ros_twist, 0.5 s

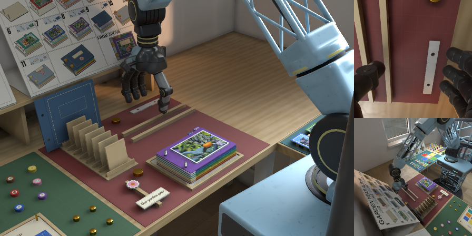R 745 -21 45, 0 0 -100, 99 12 0, 91, tips 0 -57 176, 30 58 178, 0 58 178, -30 58 178. Camera -335 735 747, 68 -54 -50, -62 -78 0

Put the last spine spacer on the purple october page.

twist: {linear: {x: 0.000, y: 0.000, z: 0.000}, angular: {x: 0.00, y: 0.00, z: 0.00}}
gripper: {position: 0.058}
thumb: {thumb_x: 0.000, thumb_y: 0.032, thumb_z: 0.000}
index: {index_x: 0.000, index_y: 0.002, index_z: -0.002}
middle: {middle_x: 0.000, middle_y: 0.000, middle_z: 0.000}
ring: {ring_x: 0.000, ring_y: 0.000, ring_z: 0.000}
